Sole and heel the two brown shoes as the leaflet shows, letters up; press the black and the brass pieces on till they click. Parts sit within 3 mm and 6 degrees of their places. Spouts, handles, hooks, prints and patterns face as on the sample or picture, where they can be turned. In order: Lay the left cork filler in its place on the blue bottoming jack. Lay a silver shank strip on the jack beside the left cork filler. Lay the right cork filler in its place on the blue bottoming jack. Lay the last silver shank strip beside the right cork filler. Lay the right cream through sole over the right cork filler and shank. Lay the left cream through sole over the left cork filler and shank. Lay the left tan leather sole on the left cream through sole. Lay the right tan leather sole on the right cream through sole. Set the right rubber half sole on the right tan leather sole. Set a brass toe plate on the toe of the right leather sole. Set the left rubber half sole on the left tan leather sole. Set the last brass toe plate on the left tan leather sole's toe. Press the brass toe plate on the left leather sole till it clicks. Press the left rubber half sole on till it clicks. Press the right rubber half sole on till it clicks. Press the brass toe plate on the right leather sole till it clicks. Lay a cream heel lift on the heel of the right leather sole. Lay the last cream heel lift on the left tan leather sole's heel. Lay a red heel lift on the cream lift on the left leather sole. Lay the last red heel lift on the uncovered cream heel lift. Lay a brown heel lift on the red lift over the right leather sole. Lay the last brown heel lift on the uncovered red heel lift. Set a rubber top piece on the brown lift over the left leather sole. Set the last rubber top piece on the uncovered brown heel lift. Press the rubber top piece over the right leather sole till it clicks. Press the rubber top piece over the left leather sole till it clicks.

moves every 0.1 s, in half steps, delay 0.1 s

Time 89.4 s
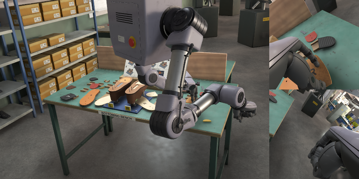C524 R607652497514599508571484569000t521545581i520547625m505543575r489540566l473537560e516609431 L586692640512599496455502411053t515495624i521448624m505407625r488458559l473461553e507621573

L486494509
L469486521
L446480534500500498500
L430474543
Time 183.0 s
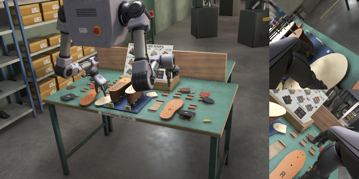C524 R544653630507599514528485595083t515498625i525596626m505596625r489540566l473538559e499609528 L422690682503600498422504562051t515499626i524409627m505456573r489460566l473462559e377623630

L495500484t500509498i501490498m500500502r500500501l500500502
L500500494
hold
hold
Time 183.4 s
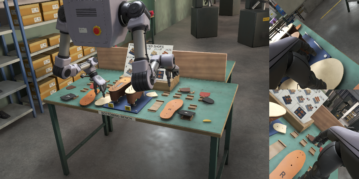C524 R544653630507599514528484595083t515498625i525596626m505596625r489540566l473538559e499609528 L421690679502600496421504561053t515499625i525406626m505456574r489460565l473462560e375622627

hold
L498502500t500502500
L496510498t500505500i500496500
L494520494t500506500i501495500
L494524490
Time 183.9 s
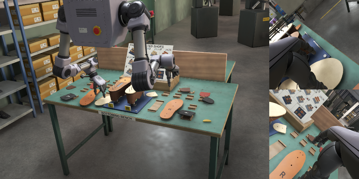C524 R544653630507599514528484595083t515498625i525596626m505596625r489540566l473538559e499609528 L420691679502600496421504561061t515505625i525402626m505456574r489460566l473462560e375622627

L494522490
L496514496
L498504500
hold
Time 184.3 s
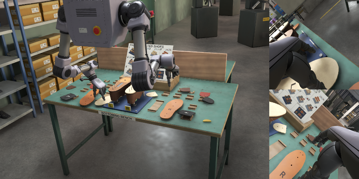C524 R544653630507599514528484595083t515498625i525596626m505596625r489540566l473538559e499609528 L419696677502600496421504561067t515509624i526398626m505456574r489460566l473462560e376622626

hold
L496510496
L494522494
L496530494
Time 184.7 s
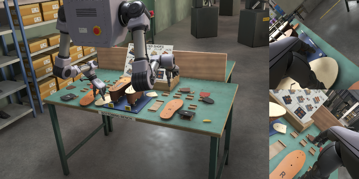C524 R544653630507599514528484595083t515498625i525596626m505596625r489540566l473538559e499609528 L419696677502600496421504561067t515509624i526398626m505456574r489460566l473462560e376622626

L500532498
L502528500
L502524498
L500514498
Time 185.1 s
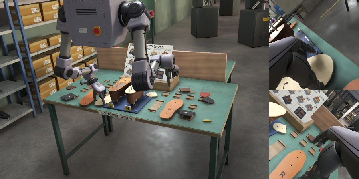C524 R544653630507599514528484595083t515498625i525596626m505596625r489540566l473538559e499609528 L419703676502600496421504561067t515509624i526398626m505456574r489460566l473462560e379623627

hold
hold
Lt500497501
Lt500494500i500503500
hold
